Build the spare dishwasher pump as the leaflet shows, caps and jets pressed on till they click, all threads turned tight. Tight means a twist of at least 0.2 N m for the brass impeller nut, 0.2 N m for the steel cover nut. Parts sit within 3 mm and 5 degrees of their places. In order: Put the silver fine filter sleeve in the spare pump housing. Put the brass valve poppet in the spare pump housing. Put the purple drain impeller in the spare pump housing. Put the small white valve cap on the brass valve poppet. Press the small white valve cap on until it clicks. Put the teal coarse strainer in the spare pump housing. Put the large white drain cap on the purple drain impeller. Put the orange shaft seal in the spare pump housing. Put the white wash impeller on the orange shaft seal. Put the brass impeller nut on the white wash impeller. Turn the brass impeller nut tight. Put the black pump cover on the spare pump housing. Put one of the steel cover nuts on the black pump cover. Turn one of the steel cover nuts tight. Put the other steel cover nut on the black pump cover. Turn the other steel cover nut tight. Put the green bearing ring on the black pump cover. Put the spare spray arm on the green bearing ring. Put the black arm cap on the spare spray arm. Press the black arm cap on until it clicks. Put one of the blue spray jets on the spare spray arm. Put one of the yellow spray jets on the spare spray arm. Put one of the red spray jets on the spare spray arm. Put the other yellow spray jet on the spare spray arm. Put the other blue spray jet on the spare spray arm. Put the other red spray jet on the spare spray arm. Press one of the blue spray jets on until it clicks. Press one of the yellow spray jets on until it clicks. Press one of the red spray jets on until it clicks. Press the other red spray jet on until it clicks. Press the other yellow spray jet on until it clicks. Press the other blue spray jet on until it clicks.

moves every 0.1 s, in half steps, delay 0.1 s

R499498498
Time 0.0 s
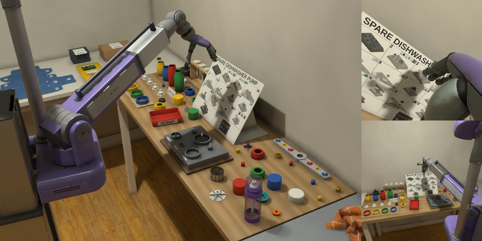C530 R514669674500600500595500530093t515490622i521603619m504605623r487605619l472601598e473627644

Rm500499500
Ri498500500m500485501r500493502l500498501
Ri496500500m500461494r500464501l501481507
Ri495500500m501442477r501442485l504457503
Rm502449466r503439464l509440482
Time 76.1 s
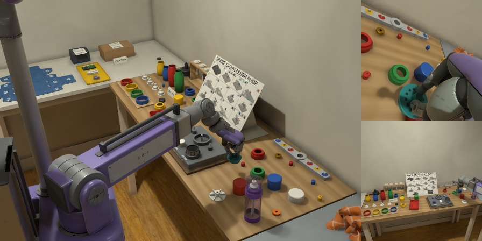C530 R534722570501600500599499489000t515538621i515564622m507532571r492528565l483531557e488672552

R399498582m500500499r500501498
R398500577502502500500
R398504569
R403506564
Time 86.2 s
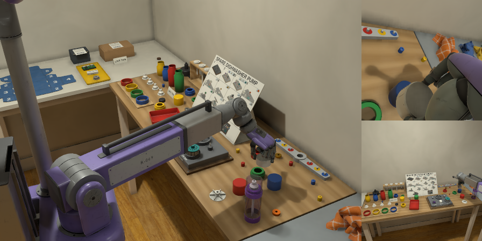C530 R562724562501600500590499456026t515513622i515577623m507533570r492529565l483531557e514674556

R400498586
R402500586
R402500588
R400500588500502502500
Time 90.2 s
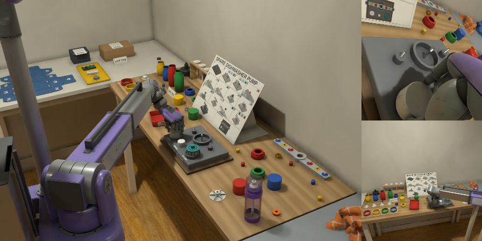C530 R483738634500600501588501453026t515513622i515577623m507533570r492529565l483531557e451685618

hold
hold
hold
R500500498t502535489i505462490
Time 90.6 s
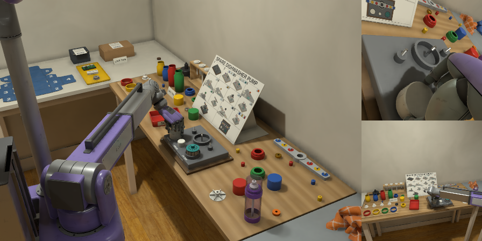C530 R483738634500600501588501453026t515513622i515577623m507533570r492529565l483531557e451686618

R500504498t503546481i507450481
R500506498t504548480i507449480
R500510498i507448479
R500512498t506547480
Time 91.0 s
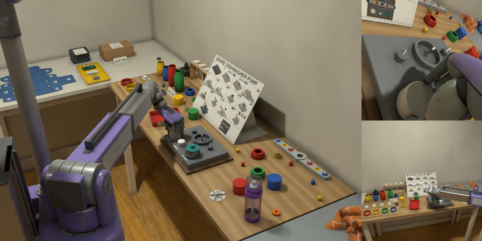C530 R483739634500600501588501453025t513515622i516578623m507533570r492529565l483531557e451686619

R501514496
R501518496
R503520497
R503524497
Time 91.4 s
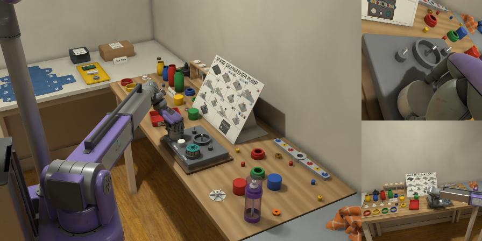C530 R482739634500600501588501453025t514516622i515579623m507533570r492529565l483531557e451687619

R503526497
R503528497
R503530497
hold
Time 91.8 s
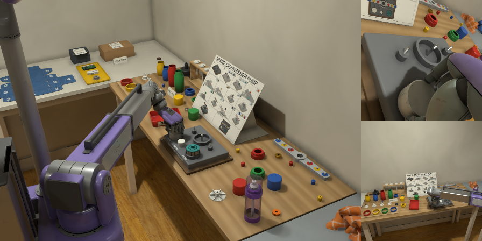C530 R482740634500600501588501453025t513516622i515579623m507533570r492529565l483531557e451688619

hold
R503524495
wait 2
R503518497
R503512495t505536488i506458489
R503506495t501513498i501485499r500500499l500501500
R503502495t501500500i501500500r500500501l501500500
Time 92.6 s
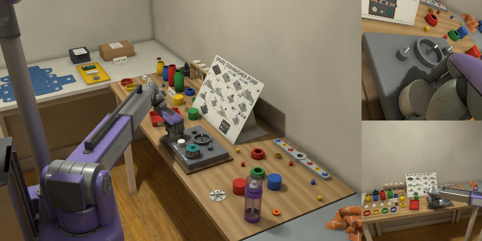C530 R483740634500600501588501453025t513515622i514579623m507533570r492529565l483531557e451687619

R501498494t500500499i501501500r499500500l500499500
R501496496t500501499i501502500r500500499l500499500
R501492496t500501499r500500499
R501490496t499499500i500503500
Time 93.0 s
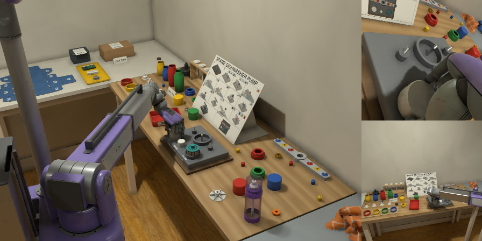C530 R483740634499600501588501453029t513512622i515581623m507533570r492529565l483530556e451687618

Rt500494500i500506500m500500505r500500503l500501504
Rt501492499i500508499m500501510r499501506l500500505
Rm500502511l500501509
Rt501499500i500502500m500503510l500501506
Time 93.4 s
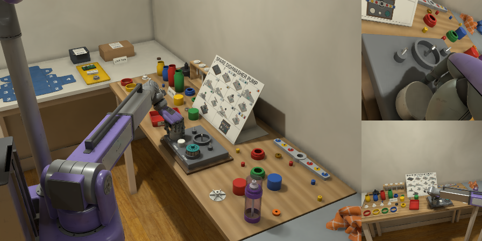C530 R483739634500600501588501453039t514506622i515588622m507533577r492529569l483530560e451686618

Rm499503507r500501503
R500484498i500496501m499502505r500501507l500502507
R503458497t500504500i500493501
R519440488500490500500t500507500i500490500
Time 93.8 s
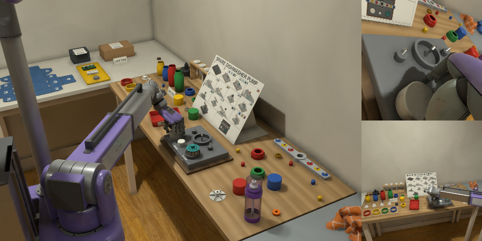C530 R483737634500600501588501453040t515506622i515587623m506536586r492531576l482532567e451683618

R543438475500476500500t501510500i500489500
R571450459500462500500t501508500i500491500
R594468446500452500500t500506500i500496500
R609484437500448500500t500505500i500498500
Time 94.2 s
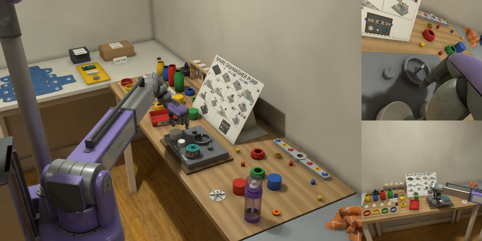C530 R493726628499600500596501470024t515516622i515575623m506536586r492531579l482532570e461675605

R612494433500448498500t500501500r500500499
R613498429500446498500t501506498i501487498m500499499r500500498l500500499
R609500426502446498500t500497500i499500500m500500501r500500499l500500501
R606500422502446498500t500500501i500502500l500500501
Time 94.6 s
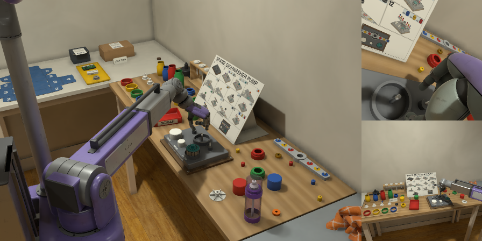C530 R516725615499600500600501508016t516521621i516568622m506536586r492531578l482532570e480674583

R599500416500448498500t500501500i500503500
R597500409500446498500t501520495i502483497m500499497r500499497l501500498
R592500404502446500500t500502500i500502500m500500499r499500500l500500501
R585500398502448500500t500507499i500497500r500500499l501500500
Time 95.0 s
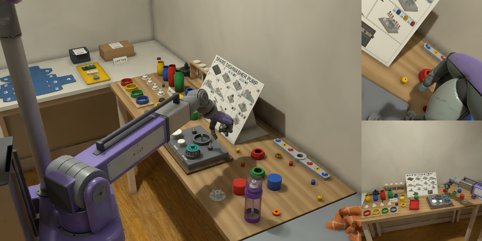C530 R536725598499600500590501544005t516529620i516563622m506536586r492531577l482532569e499674559

R579498395500448498500t499492502i498511501m500501502r500501501l500500502
R574498392500446498500i499506501
R569498388500446498500
R563500385500446498500
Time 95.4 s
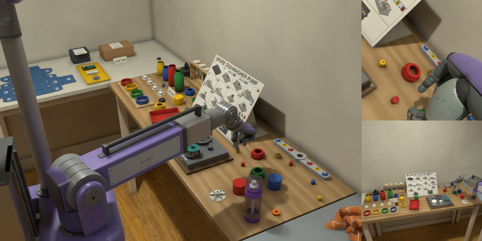C530 R552725577499600500568500574016t515524621i515572623m506537587r491532578l482532571e518675536

R558500382500446500500
R548498380500446500500
R543498376498446500500
R535500375498446500500
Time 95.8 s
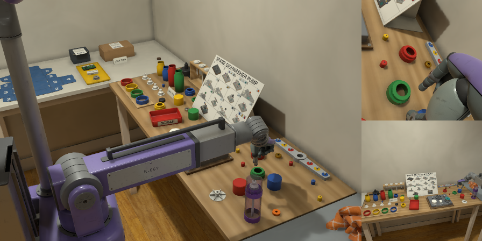C530 R563725552499600501535500594017t515522622i515573623m506537587r491532578l482532571e535675513

R531502374500446500500
R527512375498448498500
R525530381499450496500
R520550402498454498500
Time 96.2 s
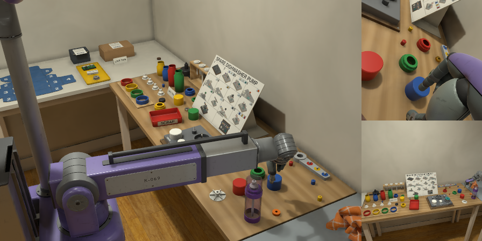C530 R569727527501600501499499600017t515522622i515573623m506537587r491532578l482532571e549677492

R512568437498460502500
R505572468495472503500
R502560490497486503500
R498540498
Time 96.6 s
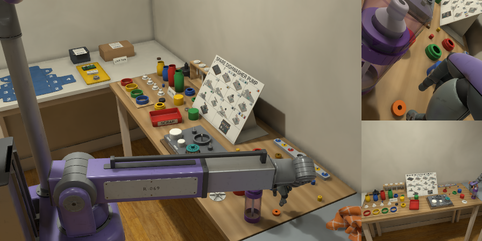C530 R572740516501600501475499597017t515522622i515573623m506537587r491532578l482532571e557689486

hold
hold
hold
hold
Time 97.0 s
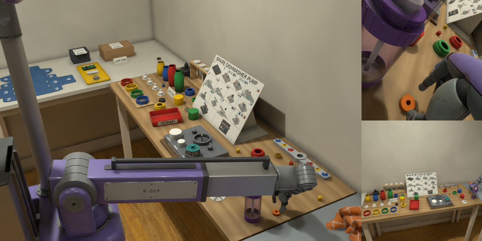C530 R572744516500600500475500597017t515522622i515573623m506537587r491532578l482532571e558691486

hold
R498498500
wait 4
R498502500
R496514499
R496528499t500502500i500493499
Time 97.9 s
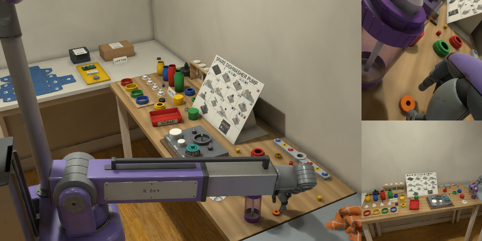C530 R572744516500600500475500597017t515522622i515573623m506537587r491532578l482532571e557692487

R496532499t500505500i500490499
R498530502i500492499
R498516502t500504500i500498500
R498506500t500499500i500503500
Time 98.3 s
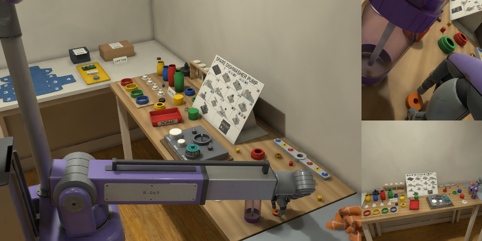C530 R571751516500600500475500597010t515526622i515565622m506537587r491532578l482532571e557697487

Rt501504499i501497500m500499498r500499498l501500499
Rt501509498i501492499m500498496r500499496l502499497
Rt501510497i501490498l502499496
Rt501510497i501490498m501498496r500499496l502499496
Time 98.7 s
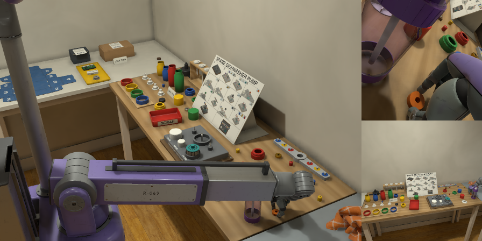C530 R571751516500600500475500597007t515527621i516565623m506535584r492531576l482531569e557697487

Rt501511498m501498496r500499496l502499496
Rm500498496r500499496l501499496
Rm500499496r500499496l501499496
Ri502490498m500499496r500499496l501500497
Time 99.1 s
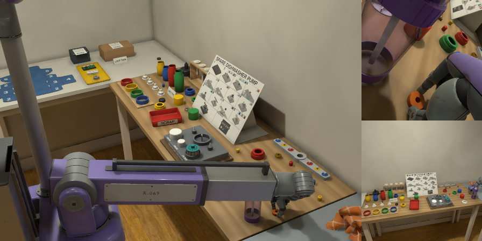C530 R571751516500600500475500597005t515528622i515565623m507533580r492530572l483530563e557697487

Rt501510497m500499496r500499496l501500497
R498484500m500499496r500499496
R497458503m500499496r500499496l500501498
R492436525
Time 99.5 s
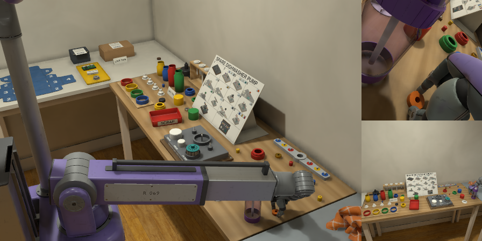C530 R571749516500600500475500597005t515528622i516565623m507532575r492529568l484530560e557694487

R482428562m500500497r500500496l500501499
R472440594500502500500
R467454618
R463470627m500501498r500500497l501500499
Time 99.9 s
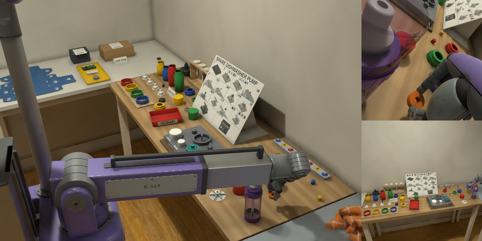C530 R567737530500600500475500597005t515528622i516565623m507532572r492529565l483531558e553684502

R458478630
R453484625502502500500
R447488623
R441492624502502500500
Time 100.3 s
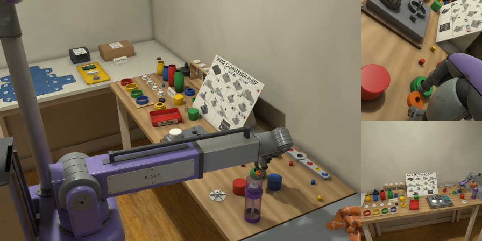C530 R559733557500600499476500597005t515528622i516565623m507533570r492528564l483530556e545681524

R438494619
R432494618502502500500
R427494615
R422492609502502498500
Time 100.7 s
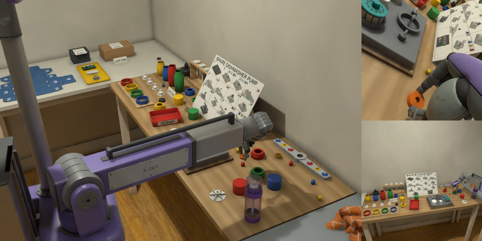C530 R546732582499600499477501597005t515528622i516565623m507533570r492528564l483530556e533680545

R416488608502502498500
R413484603502502500500
R409482600
R411482595502502500500
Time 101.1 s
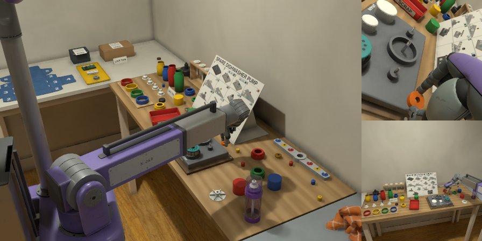C530 R529729604500600499478501598005t515528622i516565623m507533570r492528564l483530556e518678563

R414486589
R428494572
R450506548t502510497
R474510525
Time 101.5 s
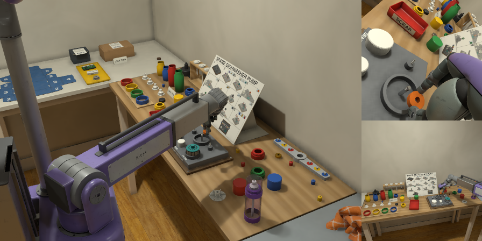C530 R513728621500600499479501598005t515528622i516565623m507533570r492528564l483530556e506677576

R490506508
hold
hold
hold
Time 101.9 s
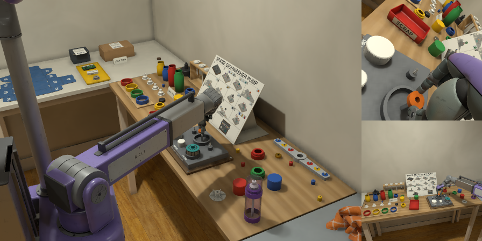C530 R511729623500600500479500598005t515528622i516565623m507533570r492528564l483530556e505678577

hold
hold
R501498496
hold
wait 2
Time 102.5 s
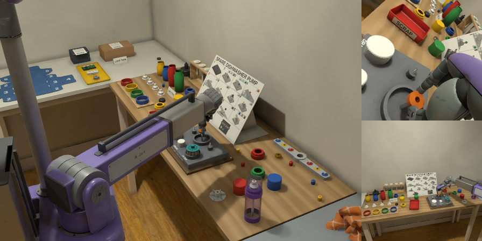C530 R511729623500600500479500598005t515528622i516565623m507533570r492528564l483530556e505678577

R500500498
R500502498
R500506498
R500508498
R498510498
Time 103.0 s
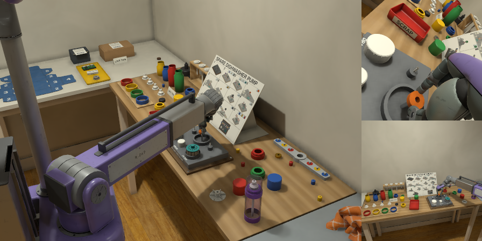C530 R512731623500600500479500598005t515528622i516565623m507533570r492528564l483530556e505679577

R498510498
R498510498
R500496498
hold
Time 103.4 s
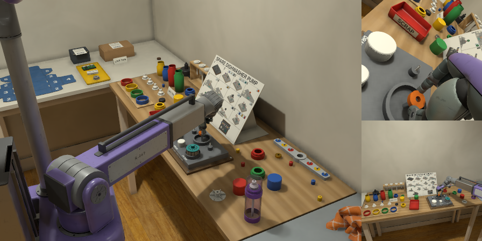C530 R511732623499600500479500598005t515529622i516565623m507533570r492528564l483530556e505680577

hold
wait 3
R498498498502502498500t502513496i501487497r499501499l500501502
R498502498t503521492i503478494m500500501r499501500
R498504498t504526489i504473491r499501499
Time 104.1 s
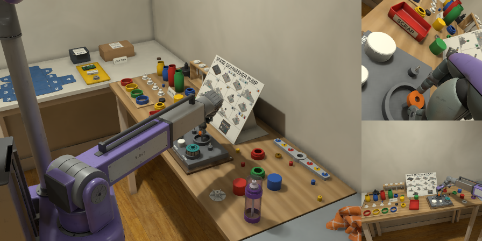C530 R511732623500600501480499598005t516529622i516565623m507533570r492529564l483531557e505681576

R500504498t503520493i503480494r500500499l501500501
Rt501506499i501493499m500500499r500500499l501500500
R500500498t500499500i501501500m500500499l500500499
Rt500499500i500501500
R498498498t500499500i500501500
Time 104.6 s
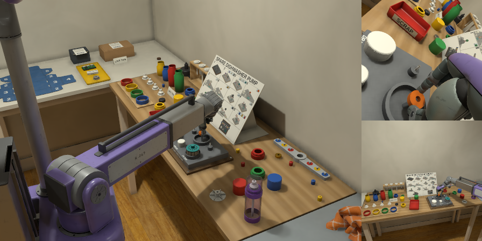C530 R511732623500600501480499598007t516527622i516566623m507533570r492529564l482531556e505681576

Rt500499500i500501500
R500496498t500497500i500503500
R500496498i500503500
Rm500500502r500500502l500500502
Ri499502500m500500506r500500503l500500504
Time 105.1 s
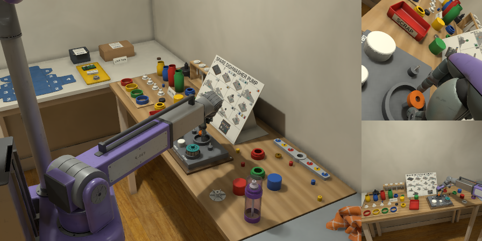C530 R512732623500600501480499598011t516525622i516569623m507533570r492529564l482531556e505681576

Rm500500509r500499507l500500509
Rm500502508r499501509l500501510
R498494498i500501500m500501505l500501506
R498484498i500501500m500501503r499502505l500502504
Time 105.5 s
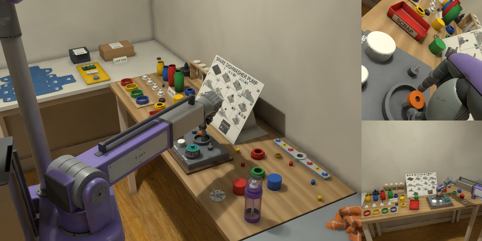C530 R512732623500600501480499598012t516524622i515570623m507534579r492529573l482531565e505680576

R498478498m500501503r500501503l500501502
R498478498m499502506l500501502
R498484498t500502500i500498500r500501502
Rr500501501l500500503
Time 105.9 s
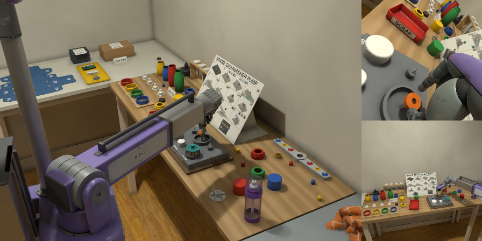C530 R511728623500600501480499598014t516524622i515571623m506535584r491531577l482533568e505677576

Rt500503500i500496499
Ri500493499
Rt500511497i501485497m500499498r500499497l501499499
Rt499501500i500499500m500501500r500500499l501500501
